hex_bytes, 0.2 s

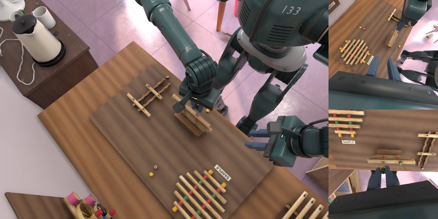R 41 676 309, 0 100 0, -85 0 53, 13. L 178 606 173, -51 81 28, 48 0 87, 25. Base. Camera 1721, -9 91 41, 99 10 0

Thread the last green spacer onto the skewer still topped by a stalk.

8007FF843800800800FFB800800800800800800C58800800800
